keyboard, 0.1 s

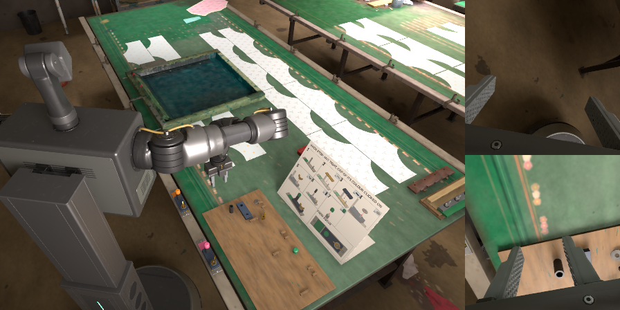R -66 1078 936, -1 100 -1, 88 1 47, 48. L -811 1066 1111, 25 85 47, 97 -21 -14, 110. Base. Camera 1960, 0 70 71, 100 1 0

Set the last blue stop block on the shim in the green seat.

R> d23 s16
